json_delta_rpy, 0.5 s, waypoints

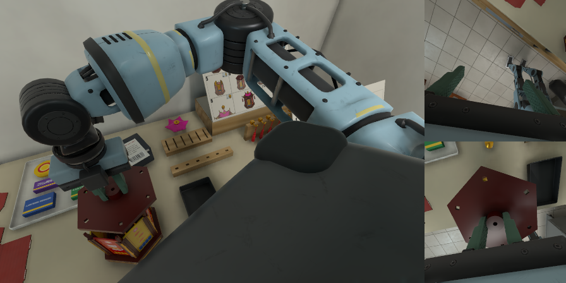R 420 -55 1025, 0 0 -100, -34 -94 0, 29. L 280 403 1147, 0 0 -100, 0 -100 0, 110. Base. Head -45 46. Camera 125 -56 1394, 49 -49 -72, -71 -71 0

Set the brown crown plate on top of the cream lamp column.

{"right": {"position": {"x": 11.9, "y": 22.9, "z": -2.1}, "rotation": {"roll": 0.3, "pitch": -0.3, "yaw": 0.0}, "grip": 0.00}, "left": {"position": {"x": 0.2, "y": -0.6, "z": 0.7}, "rotation": {"roll": -0.3, "pitch": 0.2, "yaw": 0.0}}, "base": {"forward": 0.0, "left": -0.1, "turn_left": 0.0}}
